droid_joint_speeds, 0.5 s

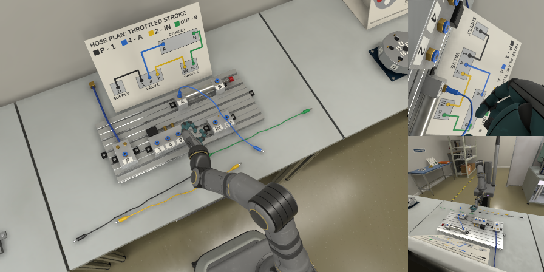R joints -4 34 11 115 38 -53 -90, 603 13 985, 54 -72 -43, 84 52 19, 14, tips 14 21 91, 14 58 92, 5 36 62. Torso joints 582. Camera 191 247 2048, 32 -21 -92, -44 -89 4

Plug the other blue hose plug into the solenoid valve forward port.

[0.10, -0.10, 0.03, 0.14, 0.50, -0.05, 0.26, 0.82, 0.000, 0.000, 0.000, 0.000, 0.000, 0.000, 0.000, 0.000, 0.000, 0.000]
